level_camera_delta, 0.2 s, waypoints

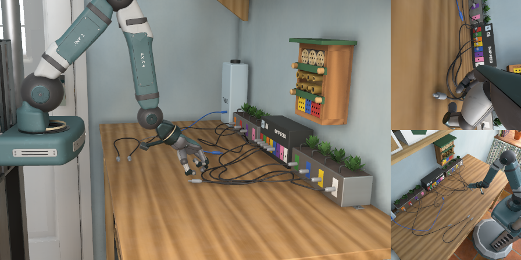R 21 449 1355, 40 84 -36, 67 0 75, 14, tips 17 27 107, 17 67 108, 6 44 74. Base. Camera 479, 0 22 97, 100 -2 0

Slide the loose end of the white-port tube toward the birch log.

R493529500499499499499t500500500i500500500m500500500 B500500501
